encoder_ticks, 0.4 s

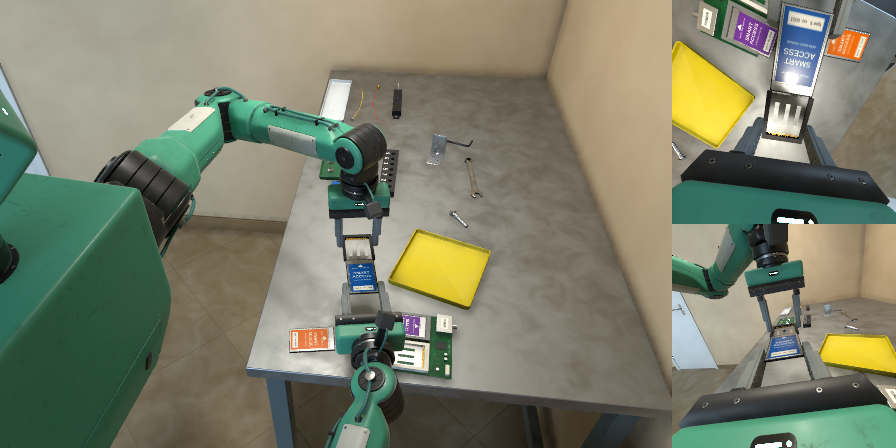R joints 51 -2 -81 85 -54 24 -75, 391 351 120, -27 96 -2, 96 27 0, 53. L joints -36 74 41 130 83 -100 135, 356 476 124, 0 -2 -100, -96 -27 0, 59. Torso joints 615. Camera 484 -271 828, -17 73 -66, 98 22 -1
2626,2024,1125,3019,1429,2325,1194,53,1633,2894,2513,3526,2995,911,3585,59,615

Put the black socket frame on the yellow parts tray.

2625,2008,1122,3006,1426,2320,1194,43,1633,2893,2513,3527,2995,911,3585,49,615
